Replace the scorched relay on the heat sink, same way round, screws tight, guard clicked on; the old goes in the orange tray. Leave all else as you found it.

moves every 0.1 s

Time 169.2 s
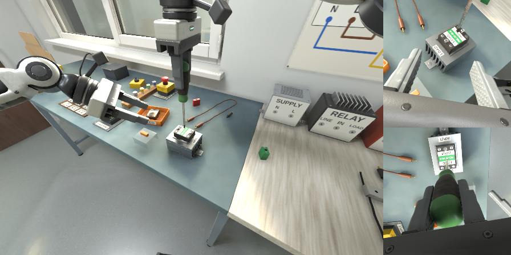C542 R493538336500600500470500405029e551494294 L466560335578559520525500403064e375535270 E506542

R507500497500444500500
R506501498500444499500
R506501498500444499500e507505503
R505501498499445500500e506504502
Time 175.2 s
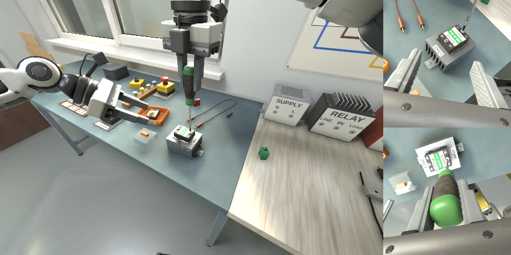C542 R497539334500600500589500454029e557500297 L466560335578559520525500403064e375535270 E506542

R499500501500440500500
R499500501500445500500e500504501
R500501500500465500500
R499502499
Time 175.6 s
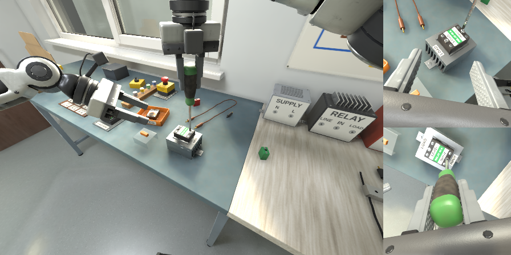C542 R497539335500600500597500526029e556502298 L466560335578559520525500403064e375535270 E506542

R500505499500498500500
R501506500
R500505501
R500503501500500500500
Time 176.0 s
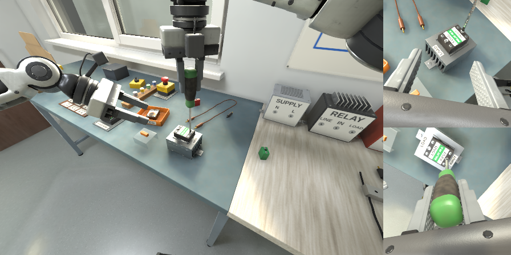C542 R497541335500600500596500527029e557503298 L466559335578559520525500403064e375535270 E506542

hold
hold
R500503500500524500500
R500503500500549500500
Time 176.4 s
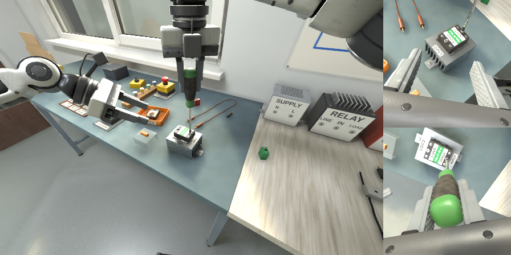C542 R497541335500600500600500505029e557502298 L466560335578559520525500403064e375535270 E506542

R500503500500559500500
R500503499500560500500
R500503499500560501500e502491496
R500503499500560501500
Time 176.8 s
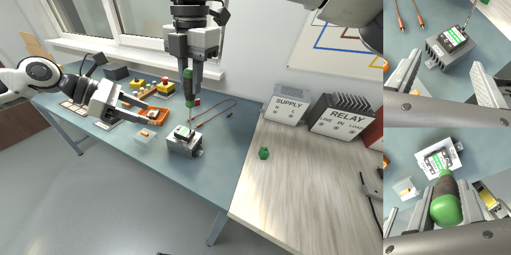C542 R497541334500600500568500427029e557499297 L466560335578559520525500403064e375535270 E506542

R499503499500560501500
R499503499500560500500
R498503499500561500500
R498503500500561501500
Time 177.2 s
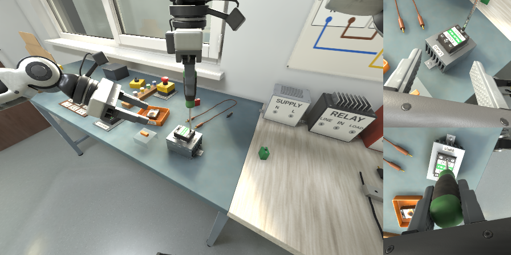C542 R497541334501600500487500401029e557496295 L466559335578559520525500403064e375535270 E506542

R498503500500560501500e498490495
R498503500500560501500
R498503500500560501500
R498503500500560501500
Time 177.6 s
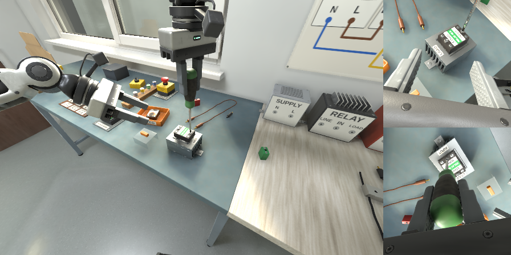C542 R497541334500600500416500446029e555492293 L466560335578559520525500403064e375535270 E506542

R497503501500560500500
R497503501500560500500e493489492
R498503501501560501500
R498503501501561501500
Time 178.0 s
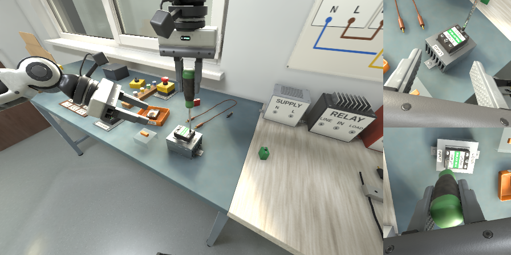C542 R496541334500600500405500530029e553487290 L466560335578559520525500403064e375535270 E506542

R498503502500561500500
R499503502500560500500
R499503502501560501500
R500502501501556500500e491489490
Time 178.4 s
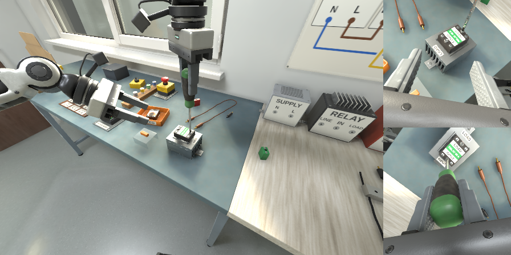C542 R496541334500600500462500592029e550484287 L466560335578559520525500403064e375535270 E506542

R499498501501536500500
R499494501500510500500
R499494501500479501500
R500497499500454500500
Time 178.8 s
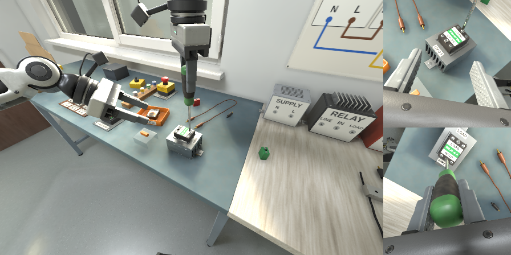C542 R496539334500600500460500591029e549482285 L466559335578559520525500403064e375535270 E506542

R500500499500443500500
R500500499500441500500
R500500499500441500500
R501500499500441500500
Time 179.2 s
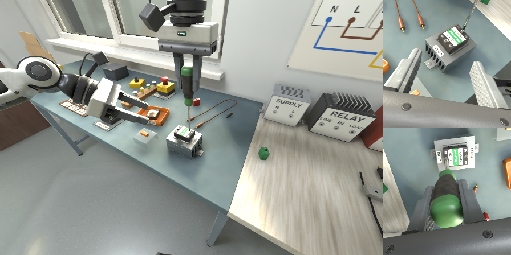C542 R496539334500600500404500528029e552486289 L466560335578559520525500403064e375535270 E506542

R501500499500441500500e507507505
R501500499500441500500
R501500499500441500500
R501500500500441500500
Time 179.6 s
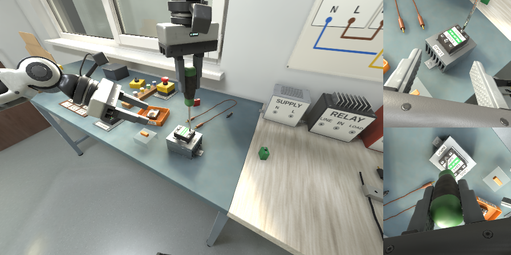C542 R497539334500600500417500445029e555490292 L466560335578559520525500403064e375535270 E506542

R501500500500441500500
R501500500500441500500
R501500500499440500500e502508504
R501500501499440500500
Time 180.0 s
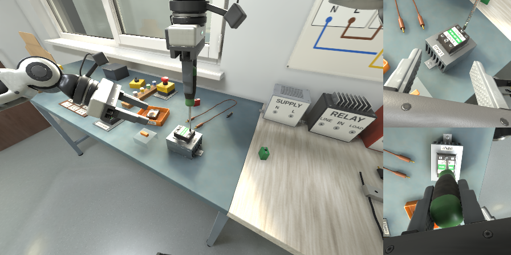C542 R497539334500600500490500401029e556494294 L466560335578559520525500403064e375535270 E506542

R500500501500441500500
R500500501500441500500
R500500501500441500500
R500500501500441500500
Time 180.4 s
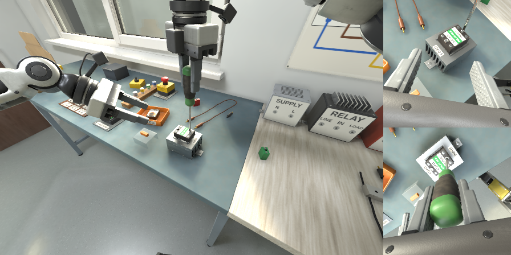C542 R497539334500600500569500428029e557498296 L466560335578559520525500403064e375535270 E506542

R500499501500440500500
R500500501500440500500e500505502
R499500501500441500500
R499500501500445500500
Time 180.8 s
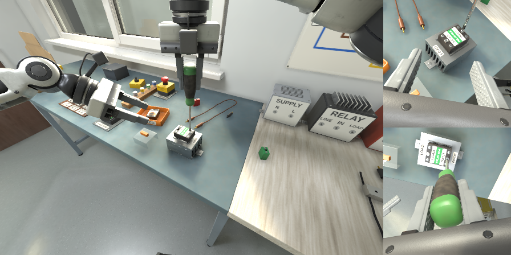C542 R497539335500600500600500507029e557501298 L466559335578559520525500403064e375535270 E506542

R500501500500465500500
R500503500500487500500
R500505500
R500506500
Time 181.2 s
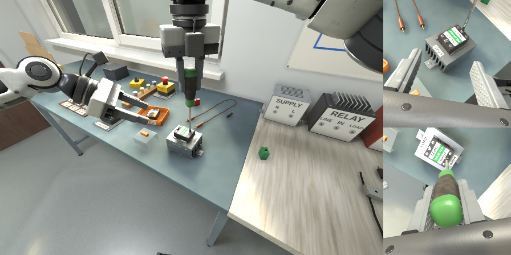C542 R497541335500600500596500527029e557503298 L466559335578559520525500403064e375535270 E506542

R500504500500500500500
hold
hold
R500503500500524500500
R500503500500549500500
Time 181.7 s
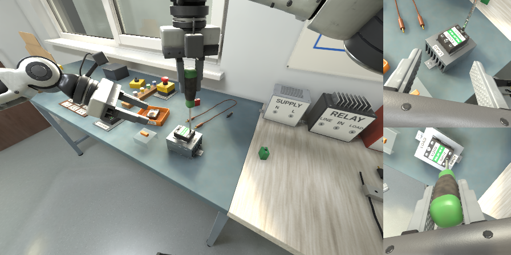C542 R497541335500600500599500515029e557503298 L466559335578559520525500403064e375535270 E506542

R500503500500559500500
R500503499500560500500e502492496
R500503499500560501500
R500503499500560501500
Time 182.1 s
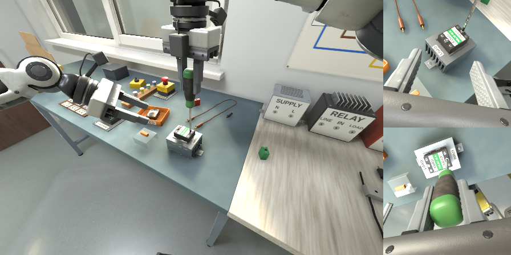C542 R497541334500600500576500435029e557499297 L466559335578559520525500403064e375535270 E506542

R499503499500560501500
R499503499500560500500
R498503499500560501500e499490495
R498503500500561501500
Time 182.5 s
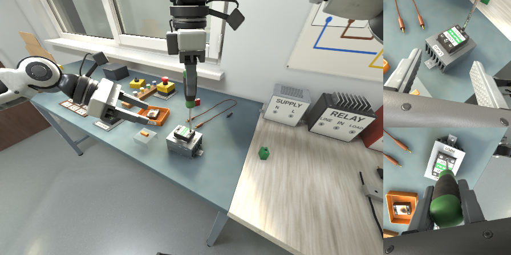C542 R497541334501600500499500400029e557496295 L466559335578559520525500403064e375535270 E506542

R498503500500561501500
R498503500500560501500
R498503500500560501500
R497503500500560501500e496489494
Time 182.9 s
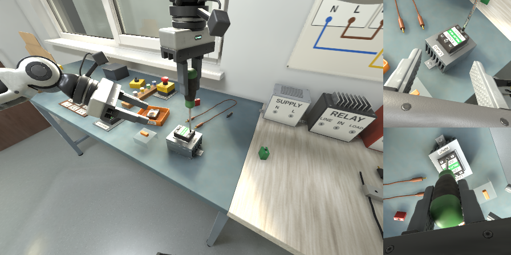C542 R497541334500600500422500437029e556492293 L466559335578559520525500403064e375535270 E506542

R497503501500560500500
R497503501500560500500
R498503501501560501500
R499503501501560501500
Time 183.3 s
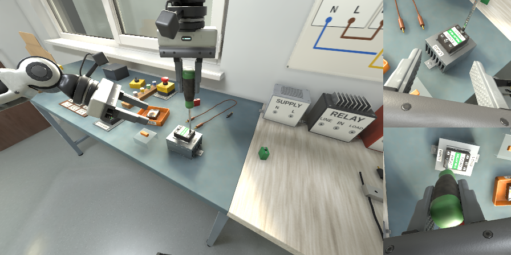C542 R496541334501600500402501519029e553488290 L466560335578559520525500403064e375535270 E506542

R499503502501561501500
R498503502500561500500e491489491
R499503502500560500500
R499502502501556500500
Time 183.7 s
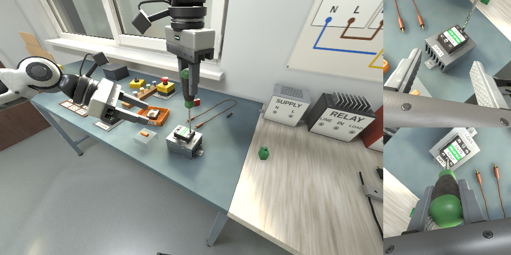C542 R496541334500600499452501588029e550484287 L466560335578559520525500403064e375535270 E506542

R499498501501536500500
R499494501501510500500
R500494500501479501500
R500497499500454501500
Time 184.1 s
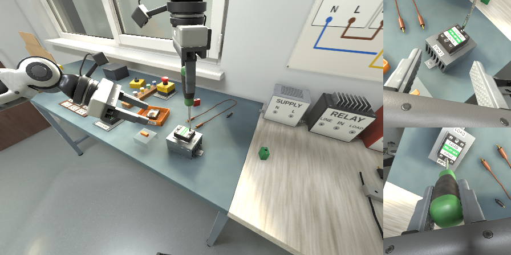C542 R496539334500600500468500595029e549482286 L466560335578559520525500403064e375535270 E506542

R500500499500443500500
R500500500500441500500
R500500499500441500500
R501500499500441500500e505508506
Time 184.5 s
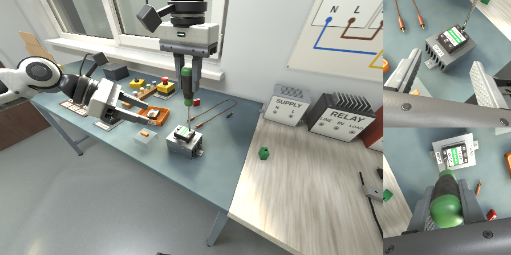C542 R496539334500600500408500538029e553487289 L466560335578559520525500403064e375535270 E506542

R501500499500441500500
R501500499500441500500
R501500499500441500500
R501500500500441500500
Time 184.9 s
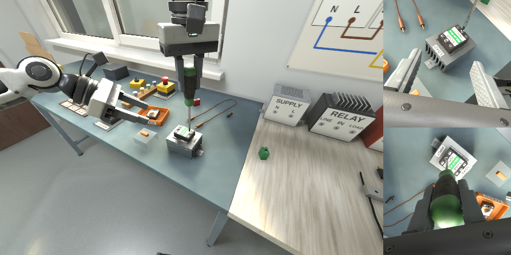C542 R496539334500600500411500454029e555491292 L466560335578559520525500403064e375535270 E506542

R500500500500441500500
R501500500500441500500e502507504
R501500500500440500500
R501500500500440500500
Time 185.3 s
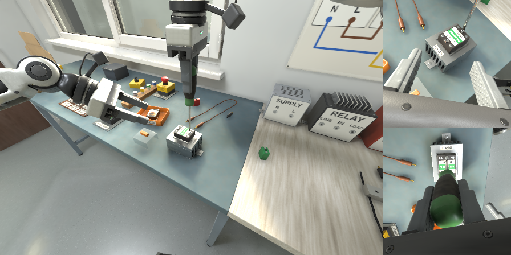C542 R497539334500600500479500402029e556494294 L466559335578559520525500403064e375535270 E506542

R501500501500441500500
R501500501500441500500
R500499501500441500500
R500500501500441500500
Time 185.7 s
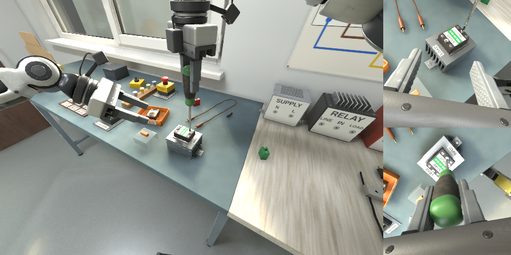C542 R497539334500600500561500421029e557499296 L466559335578559520525500403064e375535270 E506542

R499500501500441500500e499505503
R500500501500440500500
R499499501500440500500
R499500501500445500500
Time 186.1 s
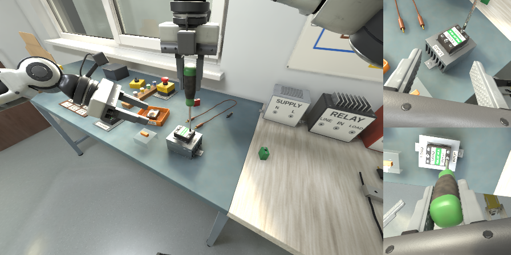C542 R497539335500600500600500497029e557502298 L466560335578559520525500403064e375535270 E506542

R499501500500465499500
R500503500
R500505500500498500500
R500507500
